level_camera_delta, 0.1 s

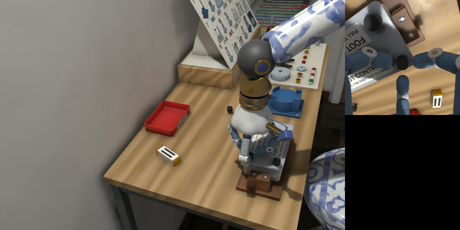R 129 550 574, -1 100 1, -100 -1 -9, 30, tips 0 -23 133, 20 12 132, -19 12 133. Base. Camera 638, -6 59 81, 100 10 0

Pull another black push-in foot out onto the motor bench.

R500510499499500500499t500501500i500500500m500500500 B500500500
